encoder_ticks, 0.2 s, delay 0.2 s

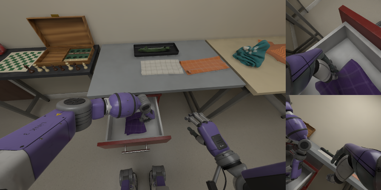R joints 19 86 -76 144 -84 -71 121, 287 -218 851, 66 14 -74, 73 15 67, 34, tips 15 22 125, 21 71 125, 4 72 125, -13 72 122. L joints 83 8 -101 69 63 -54 -21, 410 -37 608, 0 44 -90, 0 90 44, 0, tips 15 -38 125, 23 -51 126, 5 -51 126, -13 -47 122. Torso joints 393. Base. Head -5 55. Camera 170 -6 1261, 57 -5 -82, -9 -100 0
2263,3028,1185,3683,1090,1235,3422,34,15,22,125,21,71,125,4,72,125,-13,72,122,2990,2135,902,2832,2766,1429,1815,0,15,-38,125,23,-51,126,5,-51,126,-13,-47,122,393,0,0,2048,1992,2673

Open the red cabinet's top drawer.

2263,3028,1185,3682,1090,1235,3423,34,15,21,124,21,71,125,4,72,125,-13,72,122,2967,2151,922,2827,2781,1490,1773,0,19,-71,109,18,-30,115,5,-40,120,-13,-47,122,393,0,0,2048,1992,2673
